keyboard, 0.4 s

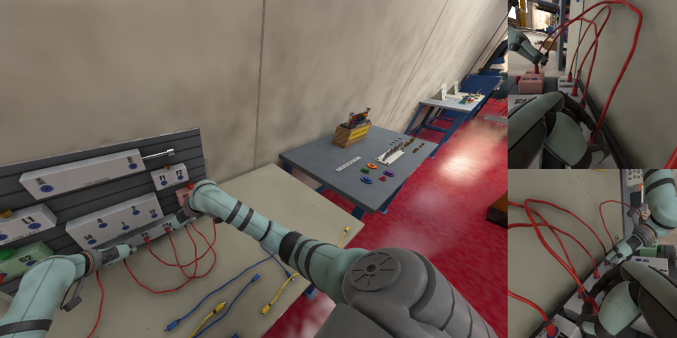R -227 507 386, -23 80 55, -79 18 -59, 3, tips 15 27 91, 15 47 92, 6 38 53. L -404 575 306, -32 82 47, -80 3 -60, 1, tips 17 -27 90, 16 -45 90, 6 -37 53. Base. Head -38 31. Camera 638, 3 57 82, 100 -5 0

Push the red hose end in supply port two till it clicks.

R> x3 L> d4 s3 z2 thumb -1 11 5 index -2 -14 4 middle 0 2 6
